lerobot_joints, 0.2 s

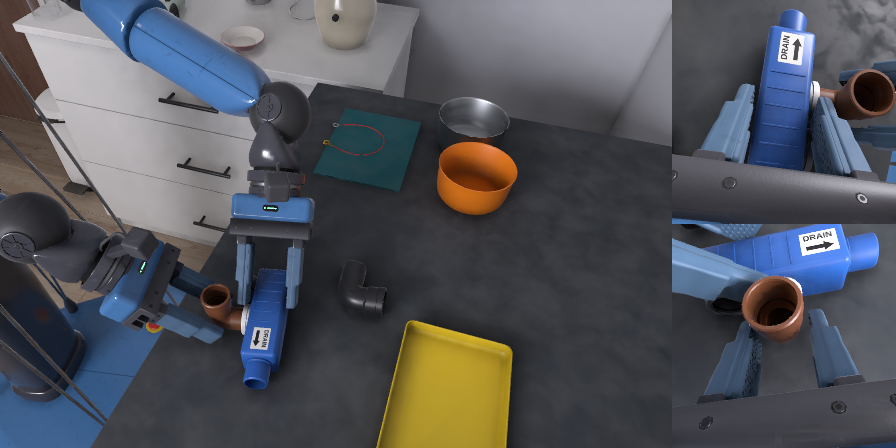R joints -13 -24 99 -18 -26 -158, 435 -168 27, 77 3 -63, 5 -100 0, 41. L joints -26 19 60 45 -62 103, 500 -144 48, 3 -71 -71, -100 -4 0, 48. Torso joints 818. Camera 617 -485 558, -7 68 -73, 99 12 2
{"right_j1.pos": -12.5, "right_j2.pos": -23.6, "right_j3.pos": 98.9, "right_j4.pos": -17.7, "right_j5.pos": -26.3, "right_j6.pos": -157.9, "right_grip.pos": 44, "left_j1.pos": -26.1, "left_j2.pos": 19.3, "left_j3.pos": 60.0, "left_j4.pos": 44.5, "left_j5.pos": -62.4, "left_j6.pos": 103.0, "left_grip.pos": 52, "t1.pos": 818.3}

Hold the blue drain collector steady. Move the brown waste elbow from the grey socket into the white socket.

{"right_j1.pos": -12.5, "right_j2.pos": -23.6, "right_j3.pos": 99.0, "right_j4.pos": -17.5, "right_j5.pos": -26.3, "right_j6.pos": -158.0, "right_grip.pos": 50, "left_j1.pos": -26.1, "left_j2.pos": 19.2, "left_j3.pos": 60.0, "left_j4.pos": 44.4, "left_j5.pos": -62.3, "left_j6.pos": 103.1, "left_grip.pos": 60, "t1.pos": 818.4}
